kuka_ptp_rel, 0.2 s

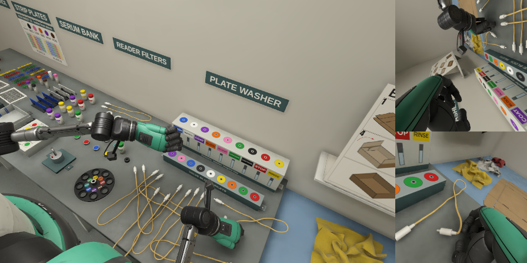R joints -9 13 -10 116 -25 -88 87, 401 -283 -5, 21 8 -97, 31 -95 -1, 6, tips 18 32 106, 18 62 108, 7 44 74, -10 40 66, -22 39 59. L joints 39 41 -54 122 36 -32 -58, 484 -31 241, 91 -24 -33, 25 97 -1, 6, tips 17 -32 106, 18 -62 108, 6 -44 74, -10 -40 66, -21 -39 59. Torso joints 352. Base. Camera 77 -306 754, 63 32 -70, 51 -86 7

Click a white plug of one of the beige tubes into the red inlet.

R: PTP_REL {A1 0.01, A2 -0.01, A3 -0.01, A4 0.26, A5 -0.03, A6 -0.22, A7 -0.10}
R: GRIP(6.6)
L: PTP_REL {A1 -0.06, A2 0.09, A3 0.05, A4 0.12, A5 -0.03, A6 0.01, A7 0.03}
